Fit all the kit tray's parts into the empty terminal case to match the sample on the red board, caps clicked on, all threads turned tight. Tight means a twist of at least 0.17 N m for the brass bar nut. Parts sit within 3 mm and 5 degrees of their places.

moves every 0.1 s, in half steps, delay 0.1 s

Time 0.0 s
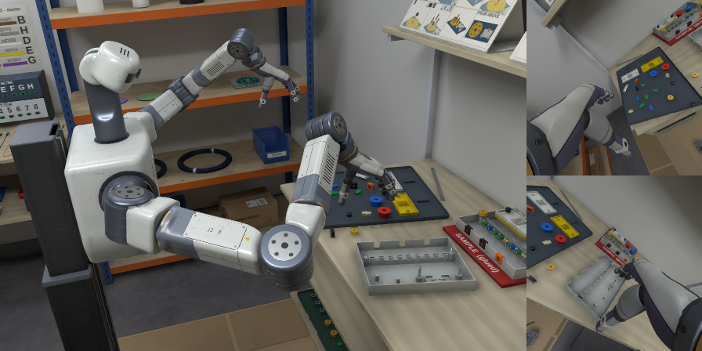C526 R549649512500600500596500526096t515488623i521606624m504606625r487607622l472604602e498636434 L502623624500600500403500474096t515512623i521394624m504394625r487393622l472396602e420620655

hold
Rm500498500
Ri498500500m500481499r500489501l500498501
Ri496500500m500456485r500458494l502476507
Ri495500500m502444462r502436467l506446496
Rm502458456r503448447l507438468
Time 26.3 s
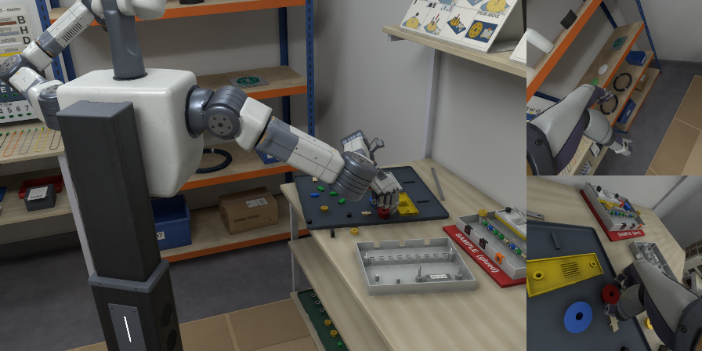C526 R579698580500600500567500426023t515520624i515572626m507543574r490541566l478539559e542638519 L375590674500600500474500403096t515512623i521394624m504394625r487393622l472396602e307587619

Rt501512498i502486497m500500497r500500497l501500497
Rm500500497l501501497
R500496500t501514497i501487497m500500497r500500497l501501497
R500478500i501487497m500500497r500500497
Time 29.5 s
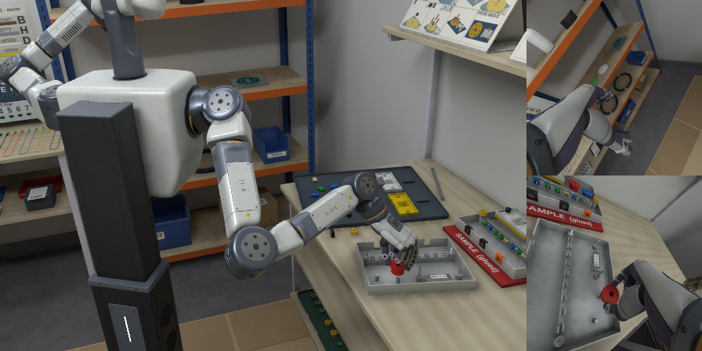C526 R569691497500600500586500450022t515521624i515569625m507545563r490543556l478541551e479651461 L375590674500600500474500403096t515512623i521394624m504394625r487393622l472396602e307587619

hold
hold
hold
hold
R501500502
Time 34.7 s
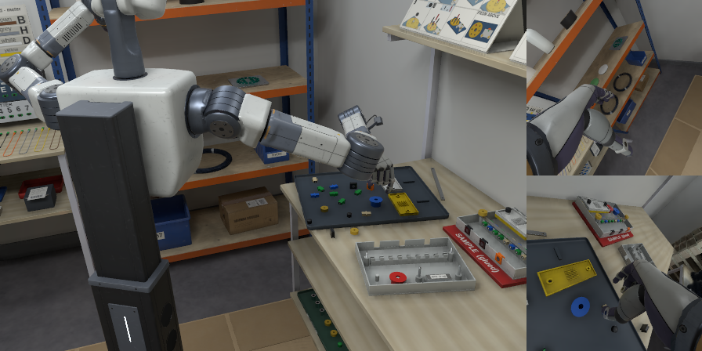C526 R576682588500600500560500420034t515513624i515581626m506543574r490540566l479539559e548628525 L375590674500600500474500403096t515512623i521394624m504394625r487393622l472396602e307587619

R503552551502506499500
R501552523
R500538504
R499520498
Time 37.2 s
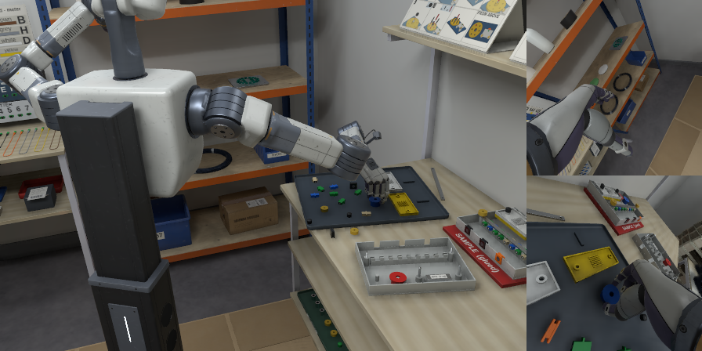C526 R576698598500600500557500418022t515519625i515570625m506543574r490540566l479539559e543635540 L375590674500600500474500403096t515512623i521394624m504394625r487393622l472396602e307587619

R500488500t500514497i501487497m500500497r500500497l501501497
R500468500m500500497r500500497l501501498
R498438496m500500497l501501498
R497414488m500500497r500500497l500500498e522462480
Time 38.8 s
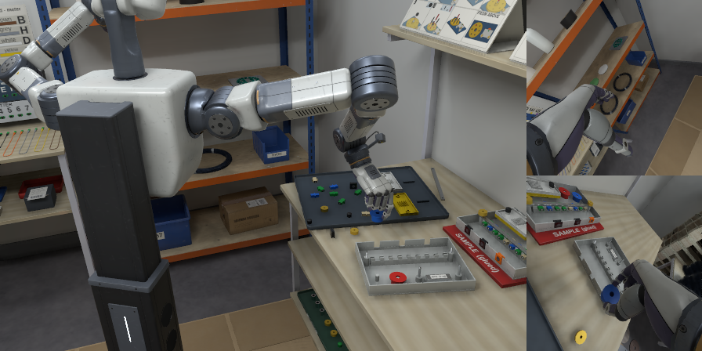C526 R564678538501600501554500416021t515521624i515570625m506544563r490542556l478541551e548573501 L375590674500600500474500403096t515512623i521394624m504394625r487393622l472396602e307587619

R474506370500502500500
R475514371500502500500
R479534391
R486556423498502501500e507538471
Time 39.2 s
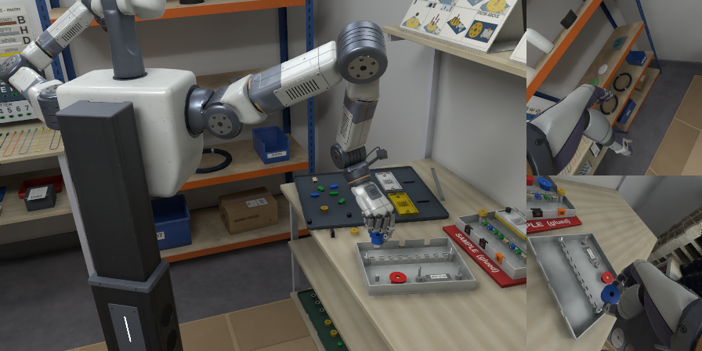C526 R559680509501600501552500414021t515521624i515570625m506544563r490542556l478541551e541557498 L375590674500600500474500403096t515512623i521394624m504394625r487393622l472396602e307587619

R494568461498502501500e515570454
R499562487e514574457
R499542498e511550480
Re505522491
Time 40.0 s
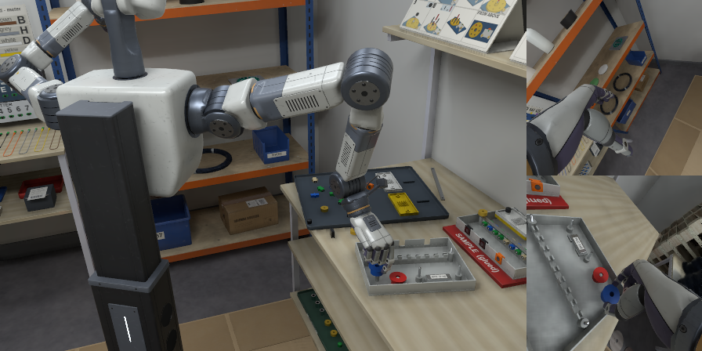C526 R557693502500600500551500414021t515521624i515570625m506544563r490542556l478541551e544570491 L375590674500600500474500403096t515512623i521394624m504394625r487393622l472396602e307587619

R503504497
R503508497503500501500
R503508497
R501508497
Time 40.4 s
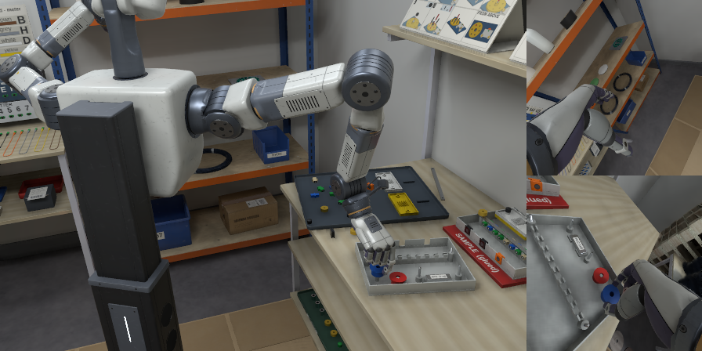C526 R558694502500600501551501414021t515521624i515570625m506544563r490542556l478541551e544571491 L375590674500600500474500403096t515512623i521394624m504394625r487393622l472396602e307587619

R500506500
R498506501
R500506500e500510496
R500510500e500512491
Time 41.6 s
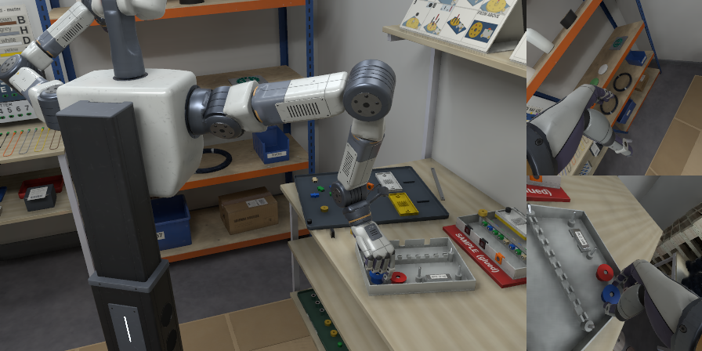C526 R558699501500600501551501414021t515521624i515570625m506544563r490542556l478541551e545576490 L375590674500600500474500403096t515512623i521394624m504394625r487393622l472396602e307587619

hold
R500500500t499512498i502488498m500501500r500501500
R500498500t500505499i501495499
R500496500t500499500i500501500m500499500r500499500
R500492500t501497500i500502500m500499500r500499500
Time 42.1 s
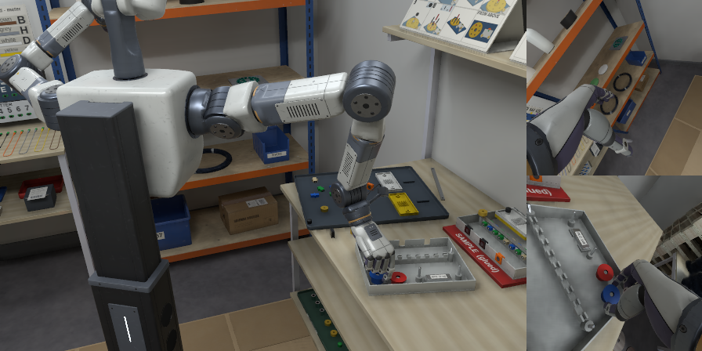C526 R558699501500600501551501414022t514521624i515570626m506545563r490542556l478541551e545576490 L375590674500600500474500403096t515512623i521394624m504394625r487393622l472396602e307587619

R500474500t501496500i500504500
R501454502500498500500t501488500i500514500m500500504r500499502l500499502
R506432515500492500500t500490500i500512500m500500506r500499506l500499503
R513422536500486500500t500494500m500499507
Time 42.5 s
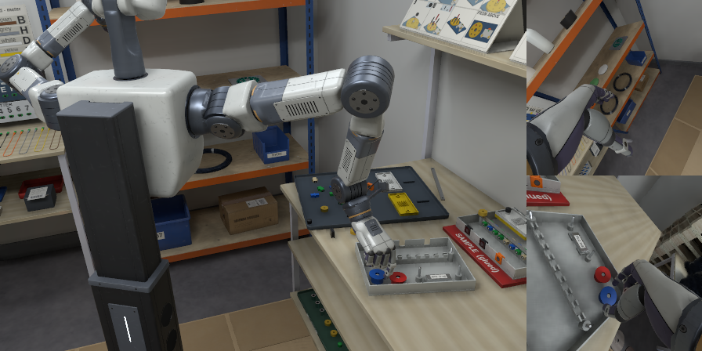C526 R558694502500600501551501414030t515515624i515576626m506544564r490541557l478541552e543572488 L375590674500600500474500403096t515512623i521394624m504394625r487393622l472396602e307587619

R531434572500476500500m500500506l501499505
R544458603500470500500m500500505r500500502
R552484621500466500500r500500502l501499504
R553496627500462500500m500500502r500500502l500500502
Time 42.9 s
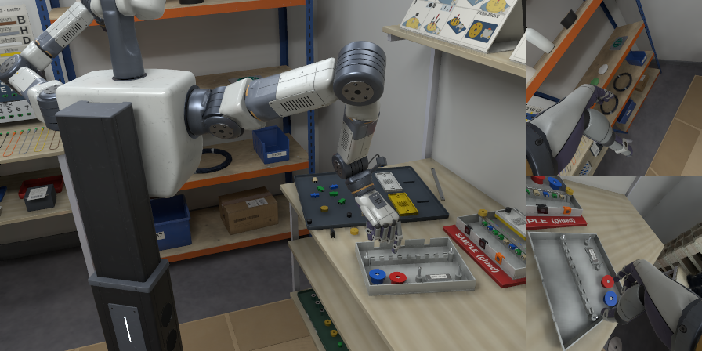C526 R564681517500600501565501424040t515509624i515584626m506544573r490540563l479539557e541569487 L375590674500600500474500403096t515512623i521394624m504394625r487393622l472396602e307587619

R552500626500458500500r500500502l500500502
R552500626502456499500m500500501r500500502l500500501
R551498624502456499500
R552500626502456499500
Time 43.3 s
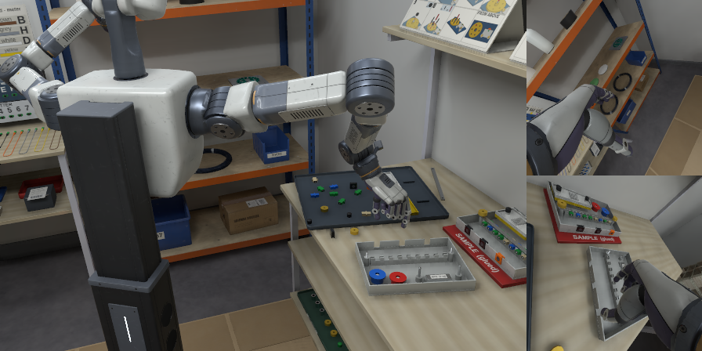C526 R574681538499600501582501442040t515509624i515584626m506544574r490540565l479539560e546576492 L375590674500600500474500403096t515512623i521394624m504394625r487393622l472396602e307587619

R554500625499456498500
R554502625501456497500
R551502624501458497500
R552502626502458499500
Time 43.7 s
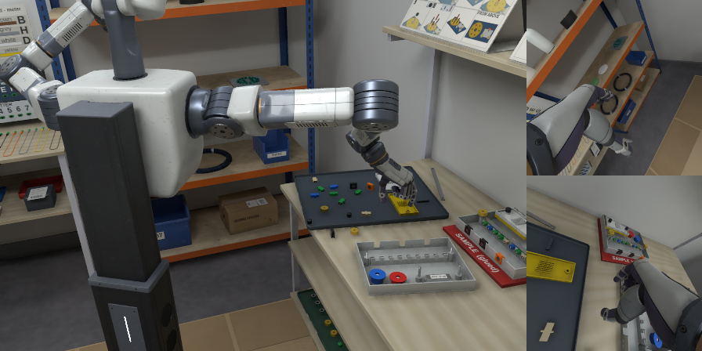C526 R584681563499600500595501469040t515509624i515584626m506544574r490540566l479539560e551589500 L375590674500600500474500403096t515512623i521394624m504394625r487393622l472396602e307587619

R551508624502462499500
R551518617501466497500
R537542591501474497500e503564566
R526560561501480497500e499550553
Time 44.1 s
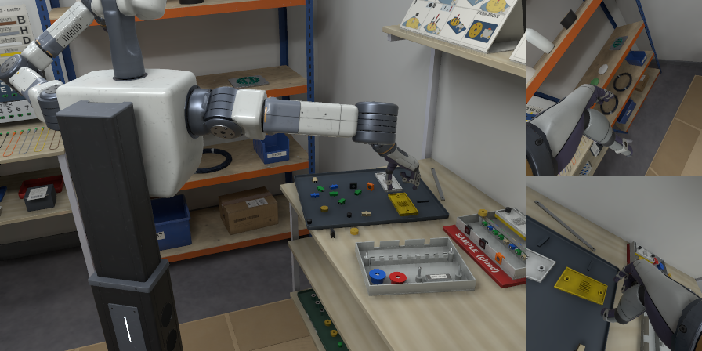C526 R594682587499600500600501495040t515509624i515584626m506544574r490540566l479539560e553603511 L375590674500600500474500403096t515512623i521394624m504394625r487393622l472396602e307587619

R513564529502486499500
R506552508
R499530498
R498512496
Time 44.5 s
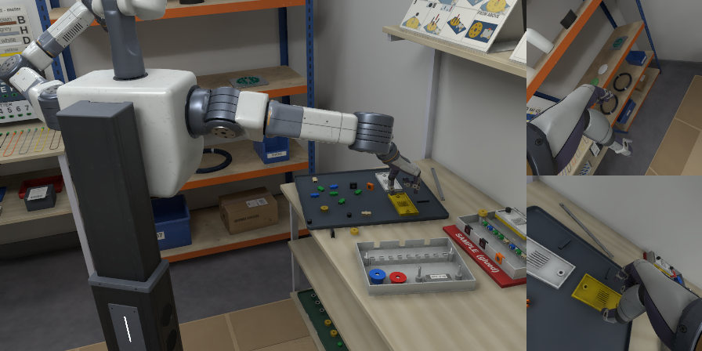C526 R598693595499600500600501505040t515509624i515584626m506544574r490540566l479539560e553611519 L375590674500600500474500403096t515512623i521394624m504394625r487393622l472396602e307587619

hold
hold
hold
R498514501499498498500t500495500i500504500
R496526502
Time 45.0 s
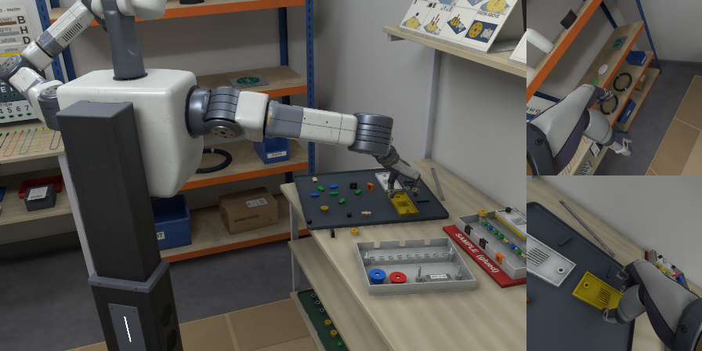C526 R598694594500600501600500505040t515509624i515584626m506544574r490540566l479539560e553611519 L375590674500600500474500403096t515512623i521394624m504394625r487393622l472396602e307587619

R496536502497498499500t500496500
R501532502
R500526500
R500514500
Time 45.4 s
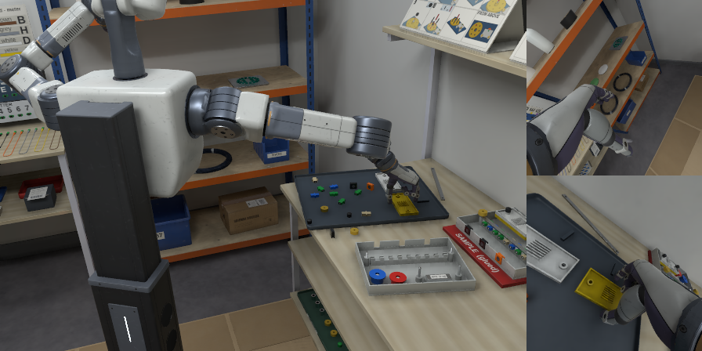C526 R597700595500600499600500506046t515505624i515588626m506544574r490540566l479539560e552615521 L375590674500600500474500403096t515512623i521394624m504394625r487393622l472396602e307587619

R500506500
hold
Ri500501500
hold
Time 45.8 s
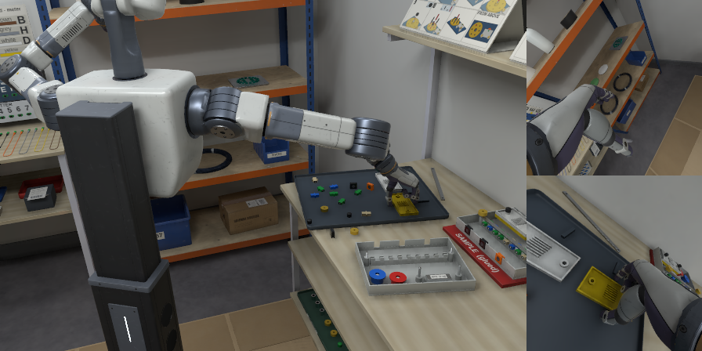C526 R598702595501600499600499506046t515505624i515588626m506544574r490540566l479539560e552615522 L375590674500600500474500403096t515512623i521394624m504394625r487393622l472396602e307587619

hold
Rt500512500i500489500
hold
Rt500512500
Rt501504500i501497500
Rt501510499i501490499m500500497r500500498l500500498
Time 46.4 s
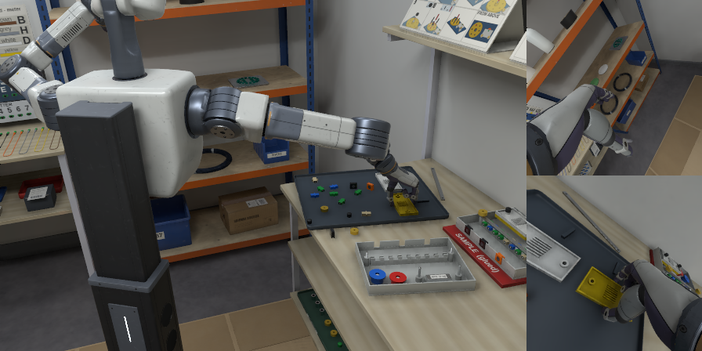C526 R598701595501600500600499506036t514512624i514582626m506544574r490540566l479539560e552615522 L375590674500600500474500403096t515512623i521394624m504394625r487393622l472396602e307587619

Rt501517498i502483498r500500497l501500497
R500492500t501518498i502482498m500500497
R500468500500498500500t501520497i502480497m500500497r500500497l501501497
R499436494500492500500t501520497m500500497r500500497
R501406482500482500500m500500497l500500498
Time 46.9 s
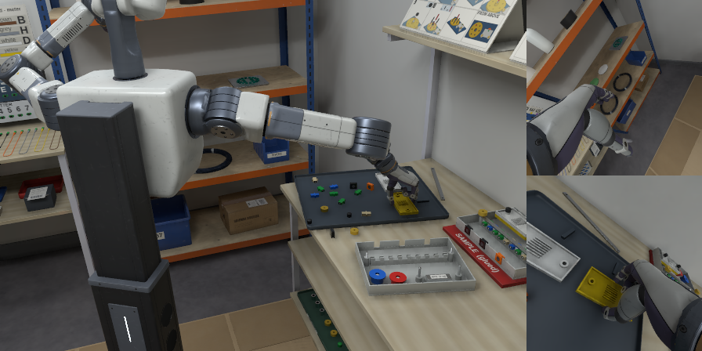C526 R597700595500600499600500507034t515513624i515580625m506544571r491540563l479539556e552614521 L375590674500600500474500403096t515512623i521394624m504394625r487393622l472396602e307587619

R500408450500468500500t502520497m500500497r500500497l500500498
R500428409500456500500
R498458374501446502500m500500497r499501497l500501498
R498480359501440502500
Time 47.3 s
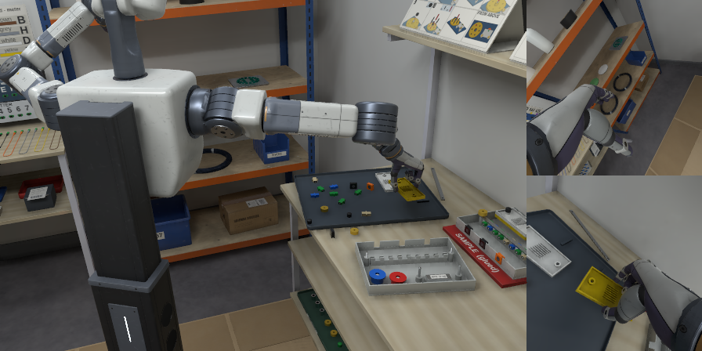C526 R597683586501600499597499526034t515513624i515580625m506544567r491540559l479540554e553598507 L375590674500600500474500403096t515512623i521394624m504394625r487393622l472396602e307587619

R497494357501436502500t501520497m500500497l500501498e463386429
R497500353499432503500
R498500355501430502500m500501498r500501499l500501499
R501498356500430500500
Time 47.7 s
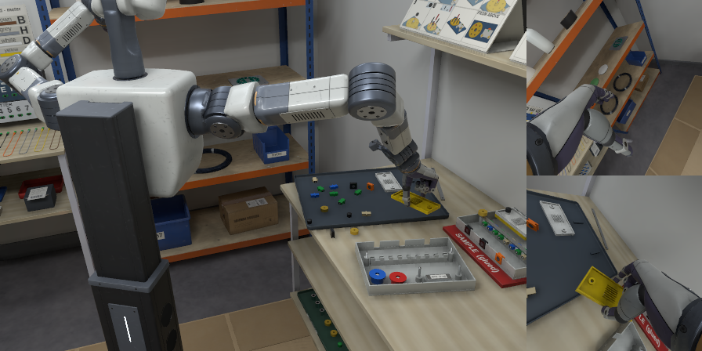C526 R597681555501600500574500568034t515513624i515580625m506544563r490541557l478541552e545571493 L375590674500600500474500403096t515512623i521394624m504394625r487393622l472396602e307587619

R499498357500432500500
R497500353498432501500r500501499
R498502355499436503500
R498504350499440503500
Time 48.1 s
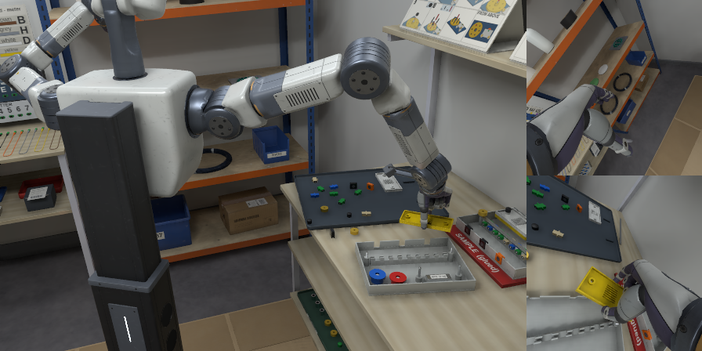C526 R596680527502600500536499593035t515513624i515580625m506545563r490542556l478542551e544567495 L375590674500600500474500403096t515512623i521394624m504394625r487393622l472396602e307587619

R498514364499450503500
R498526385500460500500
R498538425500472500500
R499546461498484501500
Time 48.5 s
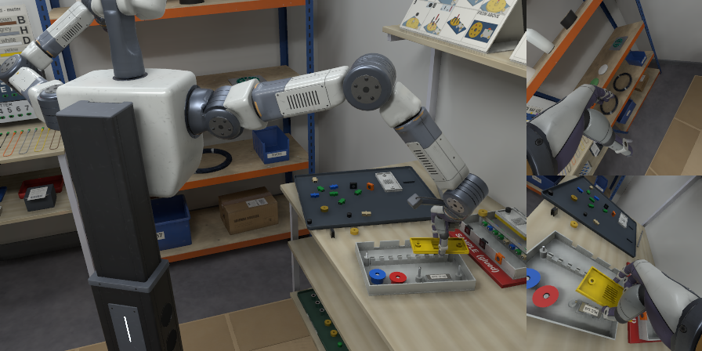C526 R596683502501600501504499600035t515513624i515580625m506545563r490542556l478542551e547577494 L375590674500600500474500403096t515512623i521394624m504394625r487393622l472396602e307587619

R500538491498492501500
R500522500
hold
hold
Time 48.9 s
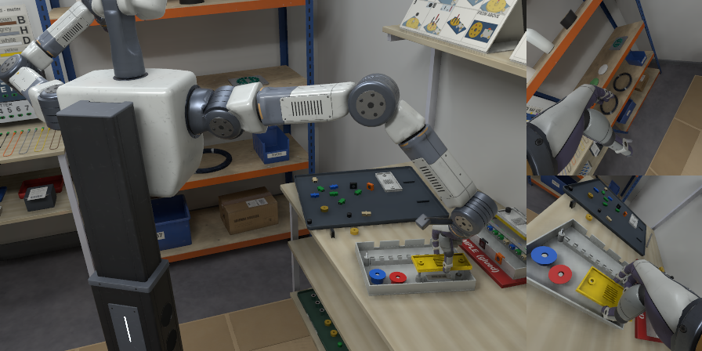C526 R596690499501600500498500600035t515513624i515580625m506545563r490542556l478542551e549583496 L375590674500600500474500403096t515512623i521394624m504394625r487393622l472396602e307587619

hold
hold
R500504500501500502500
R499508498
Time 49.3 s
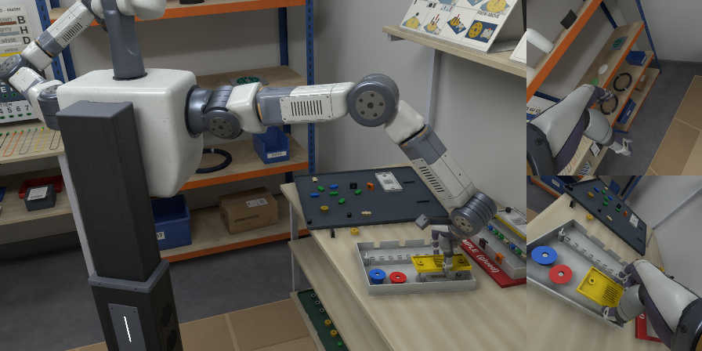C526 R596690499501600500499500600035t515513624i515580625m506545563r490542556l478542551e549583496 L375590674500600500474500403096t515512623i521394624m504394625r487393622l472396602e307587619

R497508499503502501500
R499506498
R500506500
R500506500
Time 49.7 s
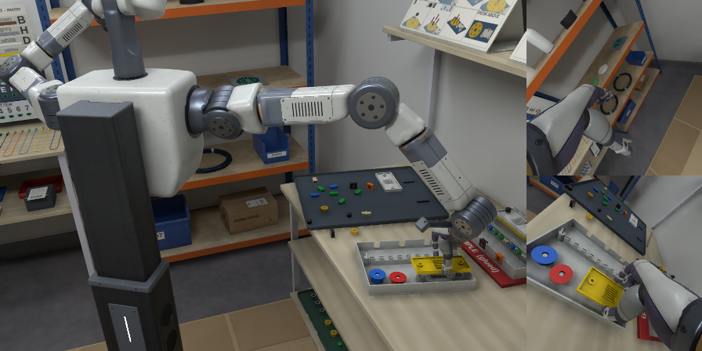C526 R595691499500600501500499600035t515513624i515580625m506545563r490542556l478542551e549584496 L375590674500600500474500403096t515512623i521394624m504394625r487393622l472396602e307587619

R500508500
R500510500
R500512500
R500510500
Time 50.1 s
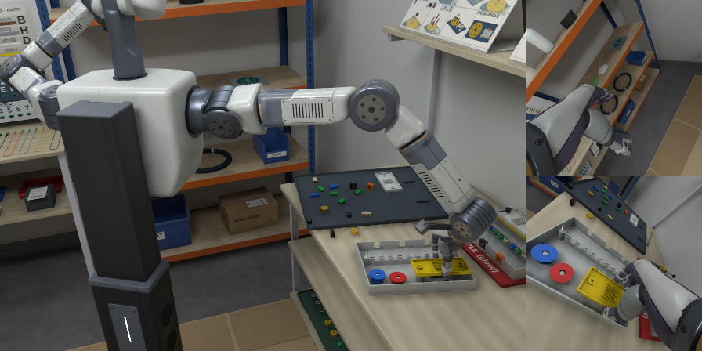C526 R595693499500600501499499600035t515513624i515580625m506545563r490542556l478542551e549586497 L375590674500600500474500403096t515512623i521394624m504394625r487393622l472396602e307587619

R500510500
hold
R500504500
hold
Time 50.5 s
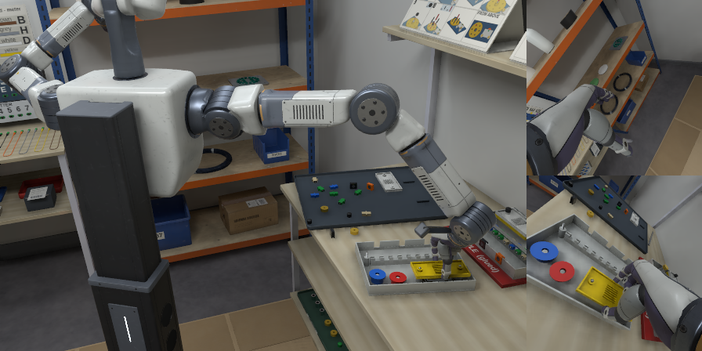C526 R595695499500600502500498600035t515513624i515580625m506545563r490542556l478542551e550588497 L375590674500600500474500403096t515512623i521394624m504394625r487393622l472396602e307587619

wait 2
Rt500515498i502485498
Rt500505500i501495500
Rt500499500i500501500
Rt500497500i499503500
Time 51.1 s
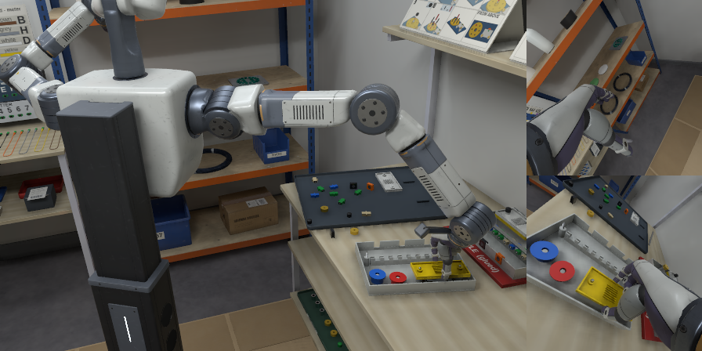C526 R595695499500600501500499600036t515512624i515581626m506545563r490542556l478542551e550588497 L375590674500600500474500403096t515512623i521394624m504394625r487393622l472396602e307587619

Rt500495500i499505500
Rt500494500i500505500m500499505r500500503l501498502
Ri500503500m500498507r500499504l500499503
Rt500494500m500498508r500498507l501498506
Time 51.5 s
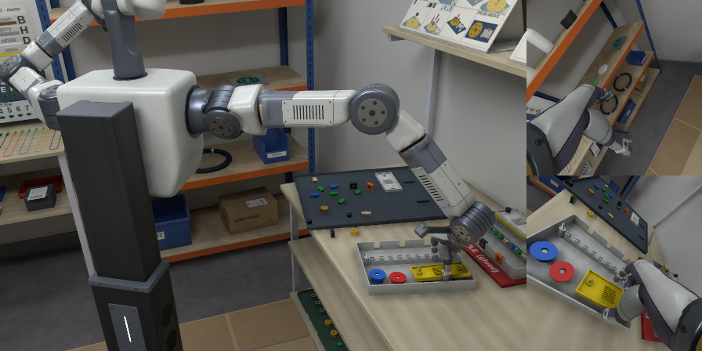C526 R595695499500600502500498600039t515511624i514586626m506544564r490542557l478541552e550588497 L375590674500600500474500403096t515512623i521394624m504394625r487393622l472396602e307587619

R499496498t500494500m500500506r500500504
R499476498t500493500m500501504r500500504l500500503
R499454503500502500500m500501503r500500502l500500502
R501436528500508500500t500501500r500500502l500500502e479428476
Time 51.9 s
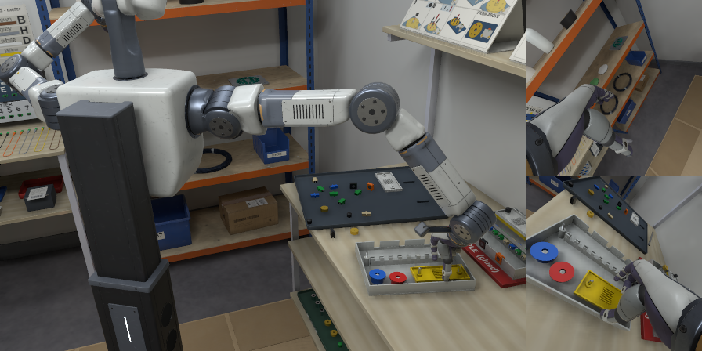C526 R595693499500600501499499600044t515506624i514587626m506543572r490541563l479539557e549586497 L375590674500600500474500403096t515512623i521394624m504394625r487393622l472396602e307587619

R499434559500516500500t500503500r500500502
R499448598500526500500r500499501
R499470623501532502500r500499501
R500490637501536502500
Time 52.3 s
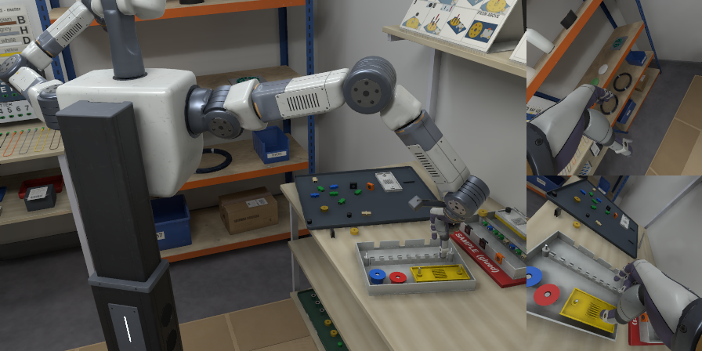C526 R595681513501600501513499599044t515507624i514587626m506544574r490541565l479539559e545570493 L375590674500600500474500403096t515512623i521394624m504394625r487393622l472396602e307587619

R501498639500540500500
R499500640500544500500
R499498640500546500500
R499498640500548500500
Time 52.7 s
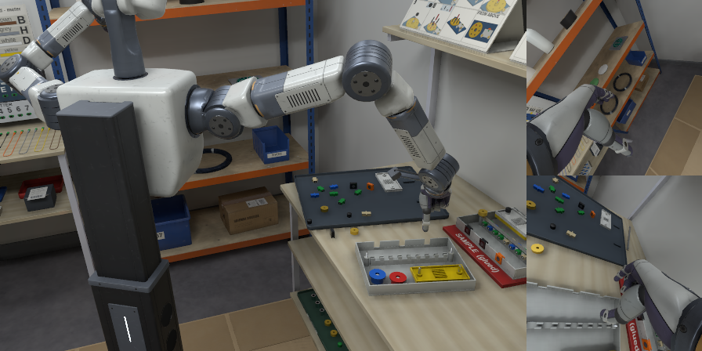C526 R596680537500600501536499593043t515507624i514587626m506544574r490540566l479539559e545567496 L375590674500600500474500403096t515512623i521394624m504394625r487393622l472396602e307587619

R499498640502550499500
R500500642501552497500
R500500642499552498500
R500500642500550500500
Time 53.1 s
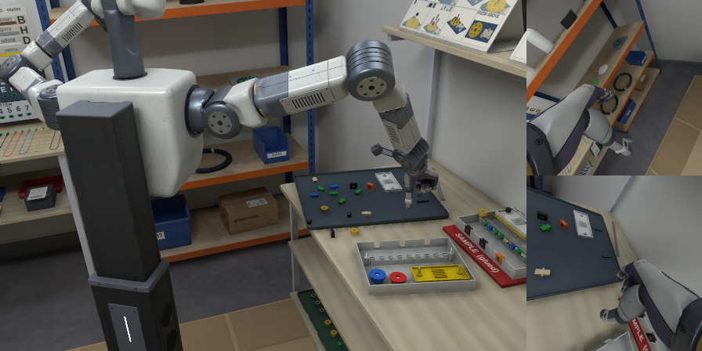C526 R596680567500600501568499574043t515507624i514587626m506544574r490540566l479539559e549572505 L375590674500600500474500403096t515512623i521394624m504394625r487393622l472396602e307587619

R500500637502548499500
R502498621502544499500
R504498609499540498500e496718517
R504498605499538498500e480704565
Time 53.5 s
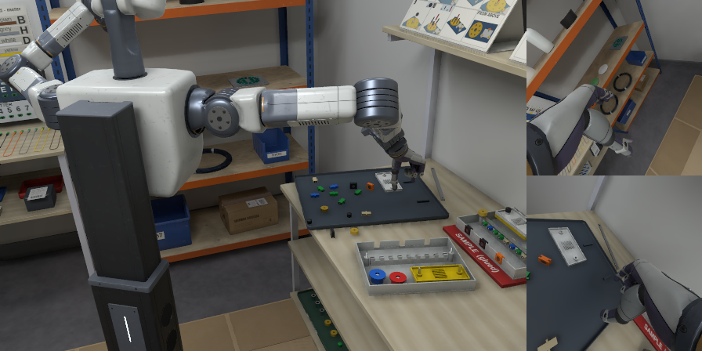C526 R596680591500600501586500552043t515507624i514587626m506544574r490540566l479539559e553594506 L375590674500600500474500403096t515512623i521394624m504394625r487393622l472396602e307587619

R500500622499538498500e470670617
R499502633499540498500
R498510641499538498500
R499518633499534498500
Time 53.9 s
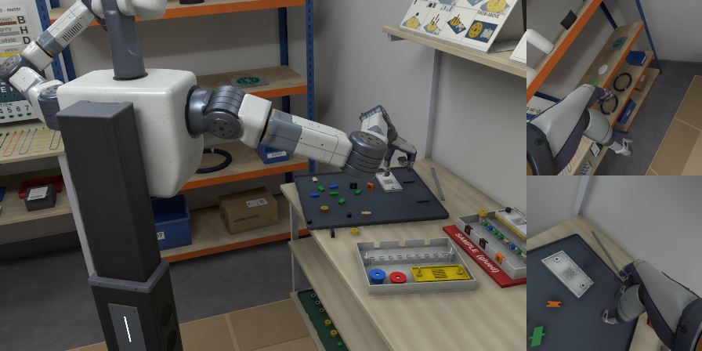C526 R596680612499600501596501528043t515507624i514587626m506544574r490540566l479539559e548628525 L375590674500600500474500403096t515512623i521394624m504394625r487393622l472396602e307587619

R499542603498528496500
R502558565498522496500
R502564530500514496500
R504548509
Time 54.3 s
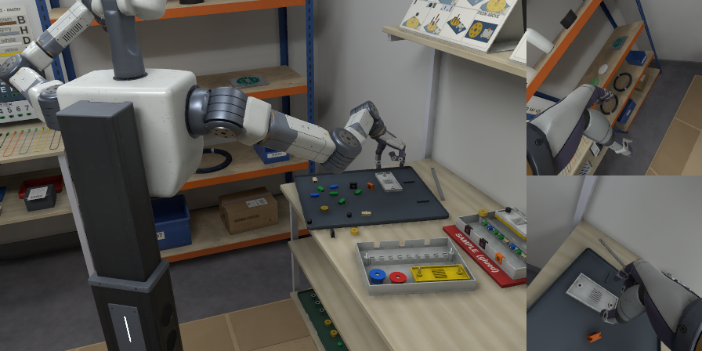C526 R595688633498600500600502508043t515507624i514587626m506544574r490540566l479539559e538636554 L375590674500600500474500403096t515512623i521394624m504394625r487393622l472396602e307587619

R504530500501502497500
hold
R502500499
R500498500499500498500
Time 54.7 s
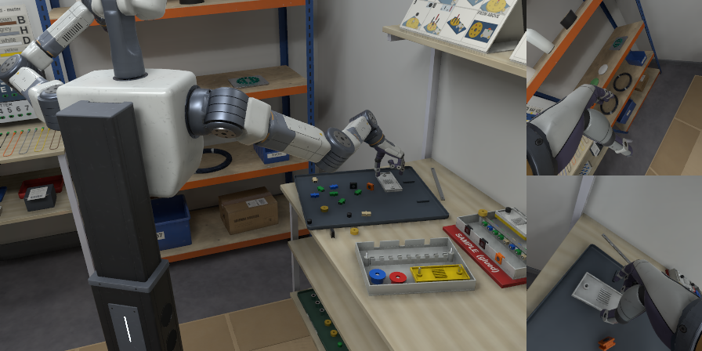C526 R596694635499600500600501505043t515507624i514587626m506544574r490540566l479539559e535637558 L375590674500600500474500403096t515512623i521394624m504394625r487393622l472396602e307587619

hold
hold
R500508500
R496522500
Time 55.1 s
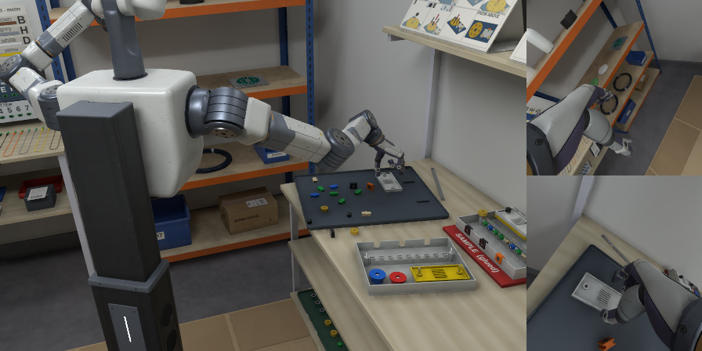C526 R596694635500600500600500505043t515507624i514587626m506544574r490540566l479539559e535637558 L375590674500600500474500403096t515512623i521394624m504394625r487393622l472396602e307587619

R495532498500498500500
R496534500
R500528500
R500520500
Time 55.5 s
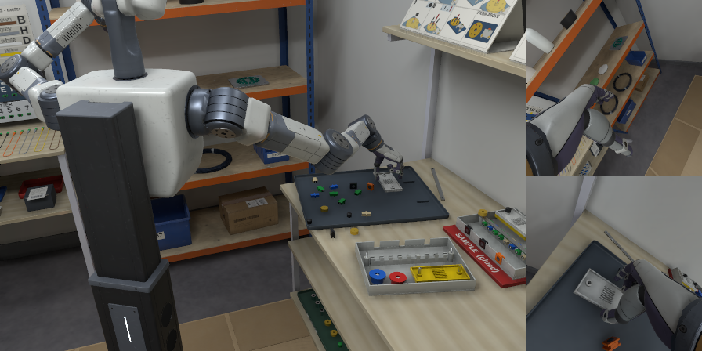C526 R595699634500600500600500506043t515507624i514587626m506544574r490540566l479539559e534639558 L375590674500600500474500403096t515512623i521394624m504394625r487393622l472396602e307587619

hold
hold
R500504500t500506500i500494500
Rt500502500i500498500
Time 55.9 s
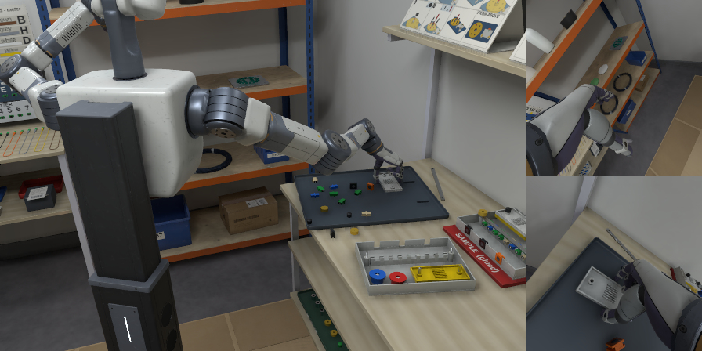C526 R595701634500600500600500506043t515507624i514587626m506544574r490540566l479539559e533639559 L375590674500600500474500403096t515512623i521394624m504394625r487393622l472396602e307587619

Rt500509500i501491500m500500498r500500498l500500499
Rt501517499i502484499m500500497r500500497l500500497
R500498500t501520498i502481498m500500497l501500497
R500478500t501519497i502481497m500500497r500500497
